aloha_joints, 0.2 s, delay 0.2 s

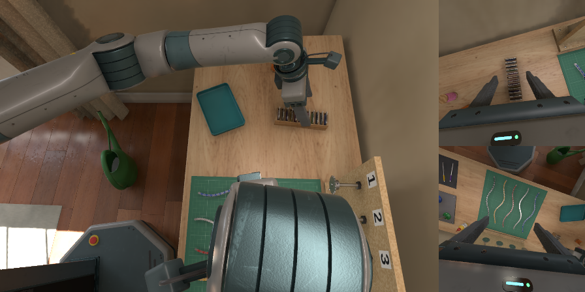R joints 102 1 -85 73 -80 98 -106, 619 99 296, 0 0 -100, 0 100 0, 128. L joints 65 39 -51 59 64 -75 -5, 831 427 78, 37 -11 -92, -28 -96 0, 80. Torso joints 699. Camera 596 107 710, -2 36 -93, 99 -12 -7
[1.141, 0.686, -0.895, 1.036, 1.113, -1.317, -0.088, 0.62, 1.785, 0.015, -1.492, 1.280, -1.390, 1.709, -1.856, 1.00, 0.699]

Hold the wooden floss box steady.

[1.038, 0.733, -0.857, 1.139, 1.096, -1.171, -0.054, 0.55, 1.785, 0.014, -1.492, 1.279, -1.390, 1.709, -1.856, 1.00, 0.699]
